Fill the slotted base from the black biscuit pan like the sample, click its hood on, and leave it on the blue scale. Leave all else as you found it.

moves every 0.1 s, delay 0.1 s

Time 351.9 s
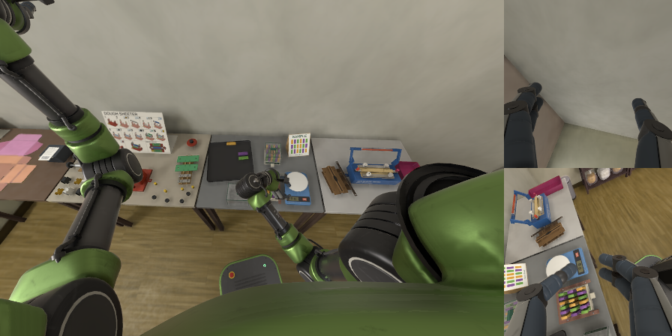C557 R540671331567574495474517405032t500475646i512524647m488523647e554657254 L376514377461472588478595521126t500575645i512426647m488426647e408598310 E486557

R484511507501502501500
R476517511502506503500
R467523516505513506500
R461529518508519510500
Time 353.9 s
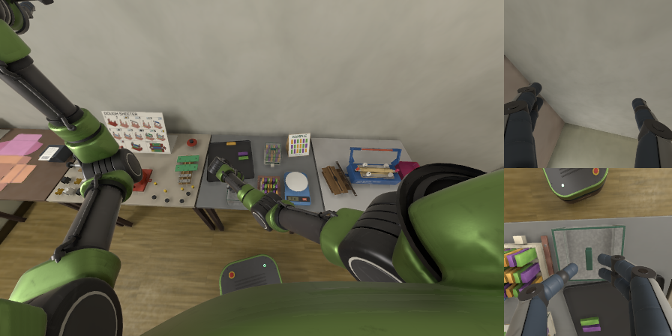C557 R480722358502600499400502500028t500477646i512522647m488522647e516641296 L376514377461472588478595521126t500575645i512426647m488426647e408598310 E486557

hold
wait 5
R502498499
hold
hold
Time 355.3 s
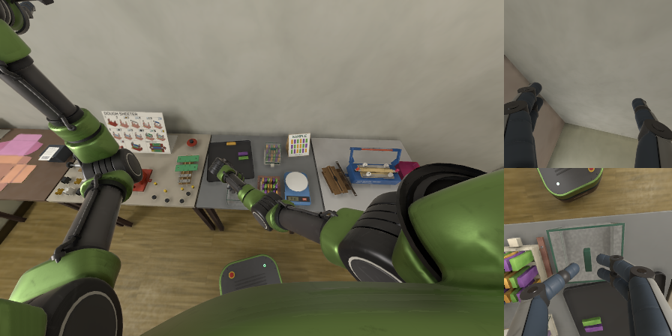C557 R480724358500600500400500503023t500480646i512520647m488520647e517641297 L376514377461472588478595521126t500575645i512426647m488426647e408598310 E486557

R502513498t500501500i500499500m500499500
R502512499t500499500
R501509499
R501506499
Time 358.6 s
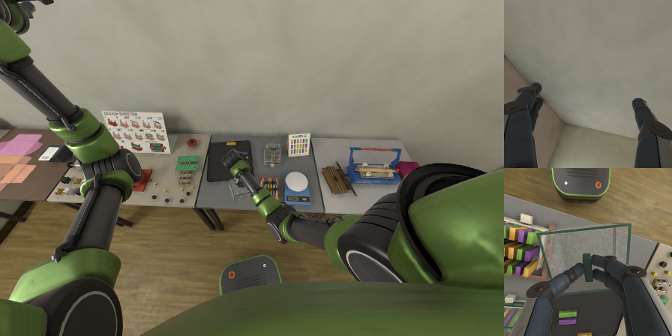C557 R489709360485598491408483466007t500488644i512511646m488512646e530650288 L376514377461472588478595521126t500575645i512426647m488426647e408598310 E486557

R535480507497477509500
R536483507497477509500
R536485507500476506500
R536488507503476502500
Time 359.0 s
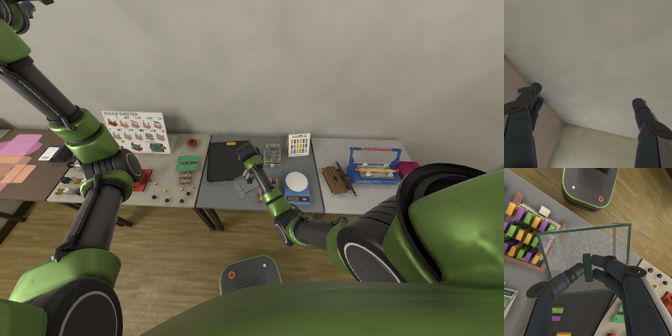C557 R500702363478596481422472444007t500488644i512511646m488512646e537652286 L376514377461472588478595521126t500575645i512426647m488426647e408598310 E486557

R536491507506476498500
R535493506508477497500
R533496505509477496500
R532499505509477496500
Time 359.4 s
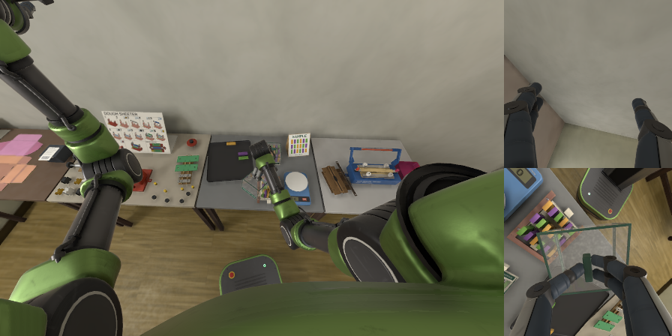C557 R512699365483597480441474423007t500488644i512511646m488512646e542653282 L376514377461472588478595521126t500575645i512426647m488426647e408598310 E486557

R530503505509477495500
R528505505509477495500
R524508504510478496500
R521510503509479496500
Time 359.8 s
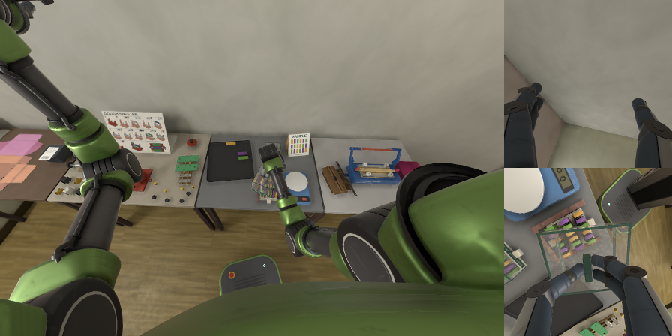C557 R522700368492599487463485408007t500488644i512511646m488512646e545655277 L376514377461472588478595521126t500575645i512426647m488426647e408598310 E486557

R516512502508481497500
R512514501507483497500
R508514500506487498500
R505514499504491498500
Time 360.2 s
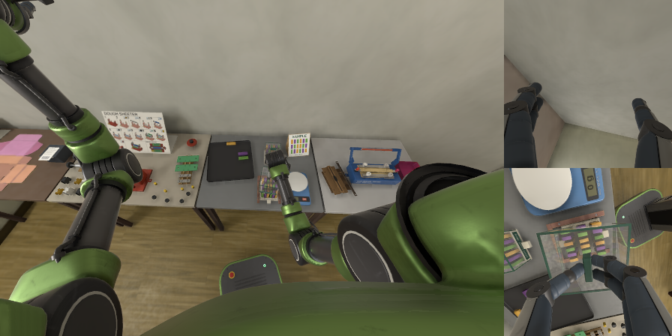C557 R528704369498600495484495401007t500488644i512511646m488512646e548656271 L376514377461472588478595521126t500575645i512426647m488426647e408598310 E486557

R503510499503495499500
hold
R501502499
R501500499500499500500
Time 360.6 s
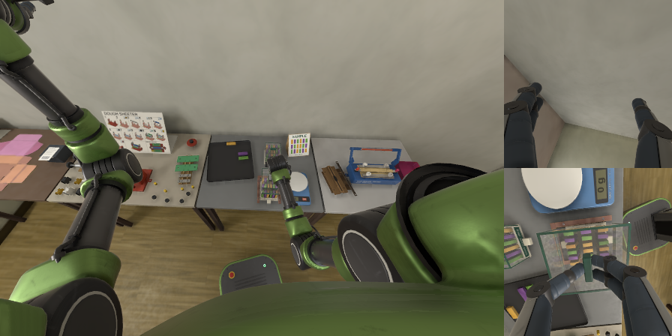C557 R529708369500600499493499400007t500488644i512511646m488512646e549657268 L376514377461472588478595521126t500575645i512426647m488426647e408598310 E486557

hold
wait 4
R500499499
R499499499
hold
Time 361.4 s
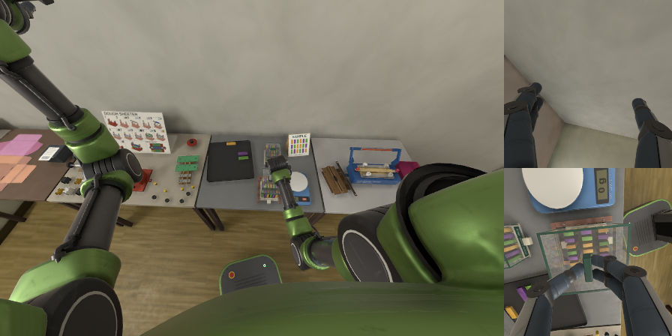C557 R529708369500600499494499400007t500488644i512511646m488512646e549657268 L376514377461472588478595521126t500575645i512426647m488426647e408598310 E486557

hold
hold
R501501499
R501502499499500500500
R502503500498500501500
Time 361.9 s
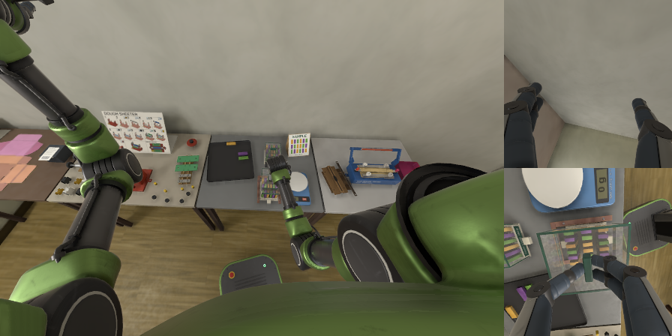C557 R529708369500600499494499400007t500488644i512511646m488512646e549657268 L376514377461472588478595521126t500575645i512426647m488426647e408598310 E486557

R502504500
R501507500498500501500
R501510499
R501515499t500513494i500488495
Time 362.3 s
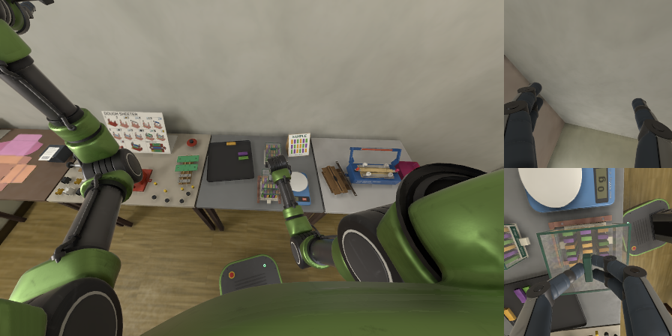C557 R529709369500600497494497400007t500488644i512511646m488512646e548657269 L376514377461472588478595521126t500575645i512426647m488426647e408598310 E486557

R501518499
R500521499
R500522499
R500521499
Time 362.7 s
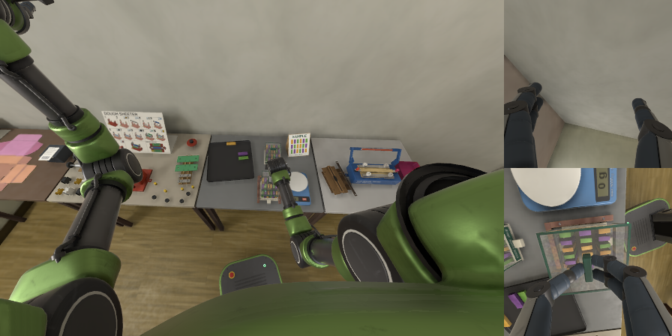C557 R529716369499600496494496400007t500488644i512511646m488512646e548657269 L376514377461472588478595521126t500575645i512426647m488426647e408598310 E486557

R501518499
R501514499
R501510499
R500507499
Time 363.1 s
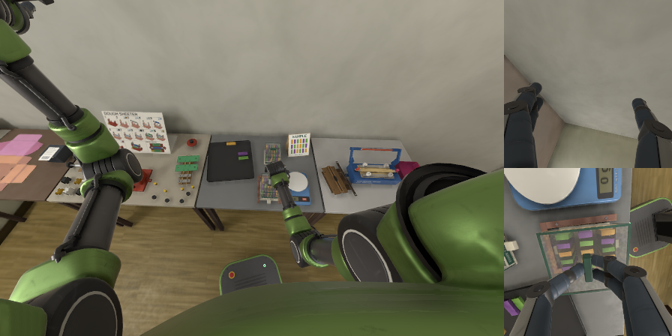C557 R529722369500600496494496400007t500488644i512511646m488512646e548657270 L376514377461472588478595521126t500575645i512426647m488426647e408598310 E486557

R500506499
R500505499
R500504499
hold
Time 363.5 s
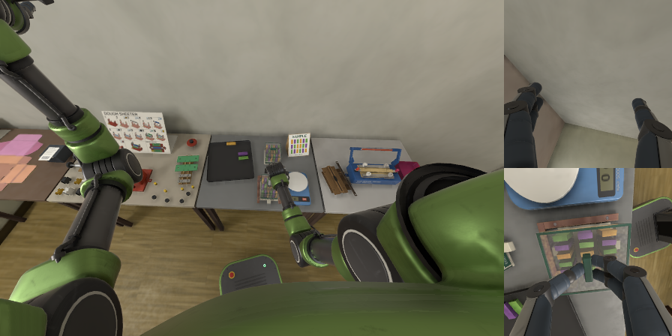C557 R529724369500600496494496400007t500488644i512511646m488512646e548656270 L376514377461472588478595521126t500575645i512426647m488426647e408598310 E486557

hold
hold
R501502499
R501504499
R501507499
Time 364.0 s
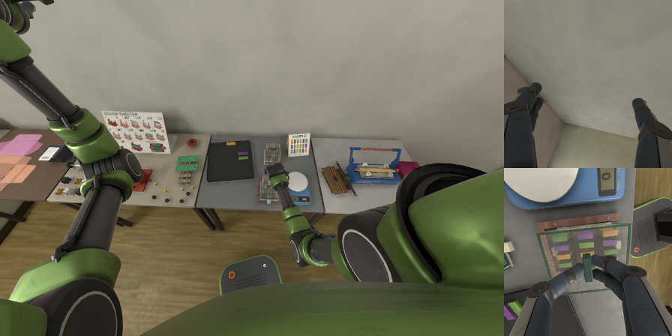C557 R529725369499600496494496400007t500488644i512511646m488512646e548656270 L376514377461472588478595521126t500575645i512426647m488426647e408598310 E486557

R501507500
R501508500
R500508499
R500508499
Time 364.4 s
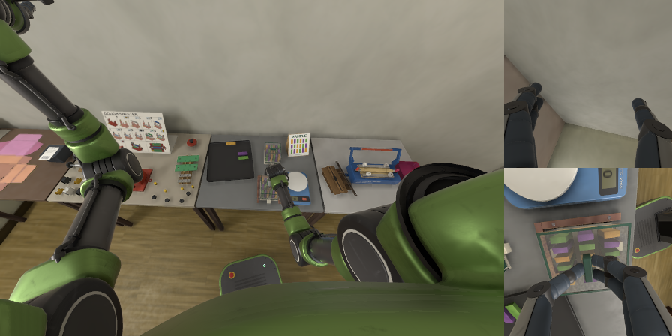C557 R529728369499600496494496400007t500488644i512511646m488512646e548656271 L376514377461472588478595521126t500575645i512426647m488426647e408598310 E486557

R501508498
R501510498
R501511498
R501511498
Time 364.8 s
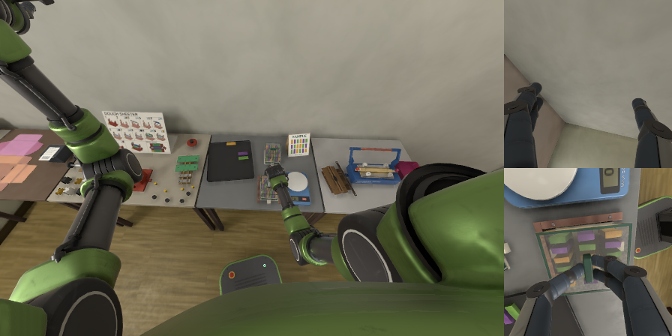C557 R529729370499600497494497400006t500488644i512511646m488512646e548656272 L376514377461471588478595521126t500575645i512426647m488426647e408598311 E486557

hold
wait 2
R502507498
R502503498
R501499498
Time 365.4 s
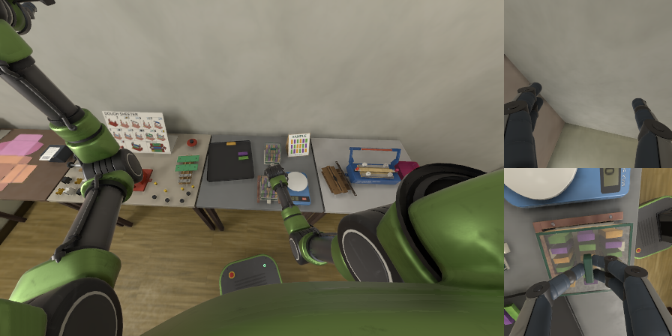C557 R526728366499600497494497400006t500489643i512512645m488512645e545655268 L372513372461472588478595521126t500575645i512426647m488426647e405597306 E486557

R501495498
R501491498
R501487498
R501486498t500514494i500489496
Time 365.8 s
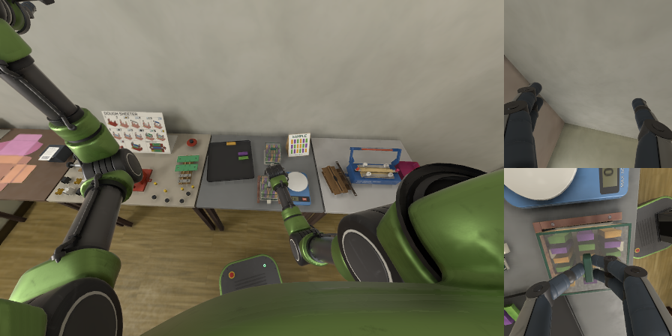C557 R529728369500600496494496400007t500488644i512512646m488512646e548656271 L376514378461472588478595521126t500575645i512426647m488426647e408598310 E486557

R501489498
hold
R500496500
hold
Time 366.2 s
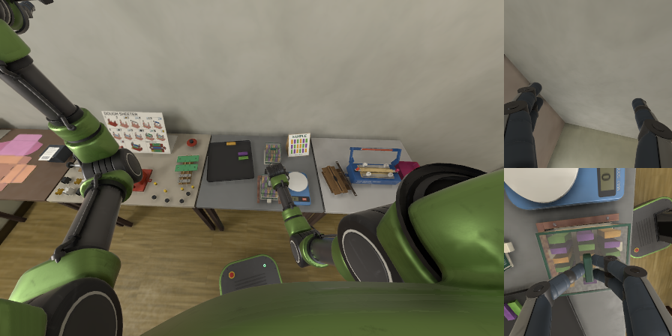C557 R529725369500600496494496400007t500488644i512512646m488512646e548657270 L376514377461472588478595521126t500575645i512426647m488426647e408598310 E486557

hold
hold
hold
hold
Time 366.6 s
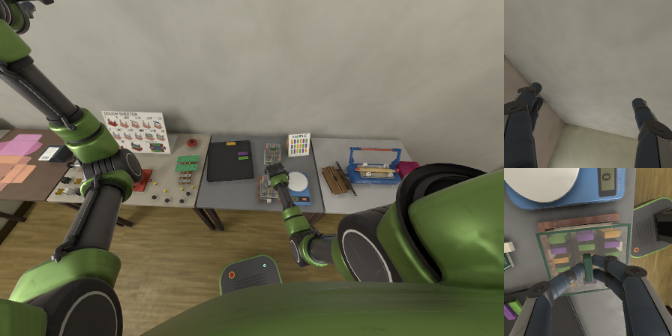C557 R529725369500600496494496400007t500488644i512512646m488512646e548656270 L376514377461472588478595521126t500575645i512426647m488426647e408598310 E486557

hold
hold
R501496499
R502493500500501500500
